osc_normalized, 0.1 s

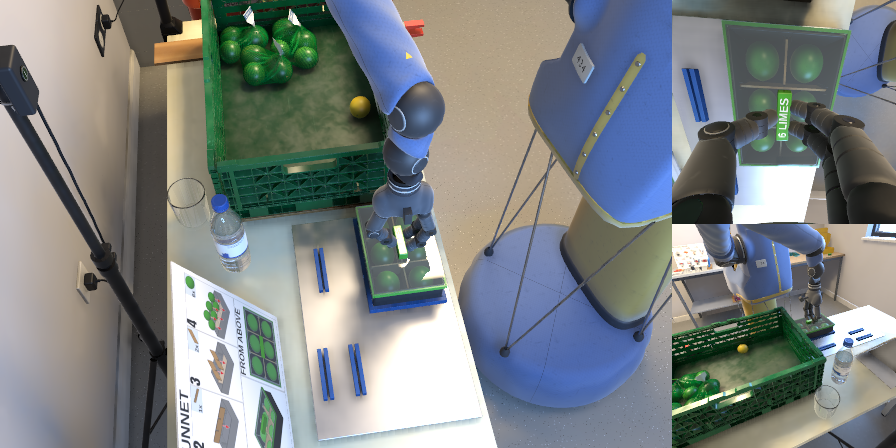R 541 34 94, -1 0 -100, -98 21 1, 12, tips 0 -19 176, 15 15 178, -15 16 178. Camera 881 712 1250, -17 -54 -83, -94 34 -3

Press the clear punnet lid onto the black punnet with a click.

[0.000, 0.000, -0.008, 0.000, 0.000, 0.000, 1.00, 0.000, 0.000, 0.000, 0.000, 0.000, 0.000, 0.000, 0.000, 0.000]
